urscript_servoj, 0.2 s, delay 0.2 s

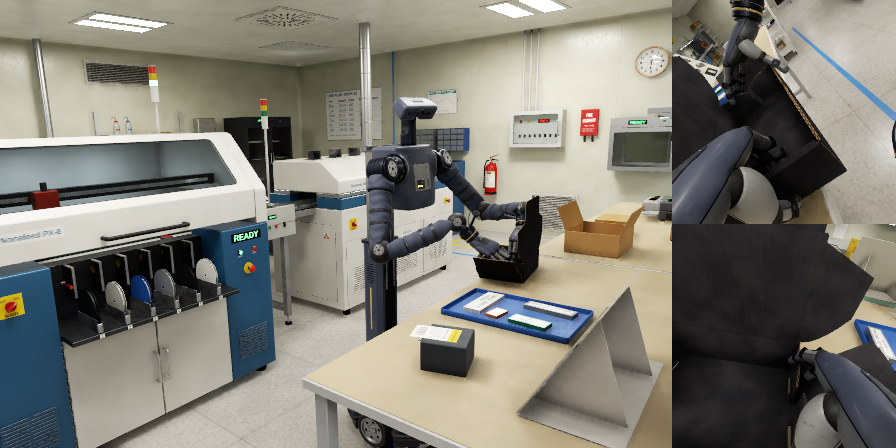R joints 9 21 -27 118 13 -69 52, 497 -83 907, 10 43 -90, 99 -12 6, 96, tips 16 -27 114, 23 119 117, 4 120 117, -12 113 118, -28 110 98. L joints 27 33 -33 97 73 -76 -51, 482 128 880, 1 -5 -100, -13 99 -5, 33, tips 15 -26 124, 21 -73 126, 4 -74 125, -12 -75 121, -27 -73 109. Torso joints 762. Base. Camera 1244 -1836 1428, -65 73 -19, 75 66 -3
servoj([0.1535, 0.3646, -0.4755, 2.0648, 0.2268, -1.2061, 0.9047]) # right
rq_move(0) # right
set_thumb([0.016, -0.027, 0.114]) # right
set_index([0.023, 0.119, 0.117]) # right
set_middle([0.004, 0.120, 0.117]) # right
set_ring([-0.012, 0.113, 0.118]) # right
set_little([-0.028, 0.110, 0.098]) # right
servoj([0.4799, 0.5728, -0.5787, 1.6902, 1.2661, -1.3281, -0.8874]) # left
rq_move(167) # left
set_thumb([0.015, -0.026, 0.124]) # left
set_index([0.021, -0.073, 0.126]) # left
set_middle([0.004, -0.074, 0.125]) # left
set_ring([-0.012, -0.075, 0.121]) # left
set_little([-0.027, -0.073, 0.109]) # left
set_torso([0.762])
set_base([0.000, 0.000, 0.0000])

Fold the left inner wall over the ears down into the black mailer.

servoj([0.1535, 0.3636, -0.4758, 2.0598, 0.2301, -1.2052, 0.9046]) # right
set_thumb([0.015, -0.026, 0.114]) # right
set_index([0.021, 0.117, 0.116]) # right
set_middle([0.004, 0.119, 0.118]) # right
set_ring([-0.013, 0.114, 0.118]) # right
set_little([-0.028, 0.112, 0.098]) # right
servoj([0.4796, 0.5705, -0.5806, 1.6857, 1.2641, -1.3265, -0.8890]) # left
rq_move(223) # left
set_thumb([0.016, -0.037, 0.121]) # left
set_index([0.021, -0.065, 0.124]) # left
set_middle([0.004, -0.069, 0.124]) # left
set_ring([-0.012, -0.074, 0.121]) # left
set_little([-0.027, -0.069, 0.109]) # left
set_base([0.000, 0.000, 0.0002])
